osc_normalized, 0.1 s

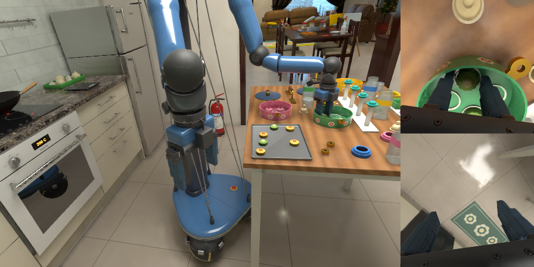R 491 -525 201, 0 0 -100, 0 100 0, 94. L 515 287 23, 0 0 -100, 44 90 0, 43. Base. Camera 800 -799 519, -63 61 -48, 73 68 -10

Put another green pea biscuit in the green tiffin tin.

[0.000, 0.000, 0.000, 0.000, 0.000, 0.000, -1.00, 0.001, 0.000, 0.027, 0.000, 0.000, 0.000, 0.08, 0.000, 0.000, 0.000]
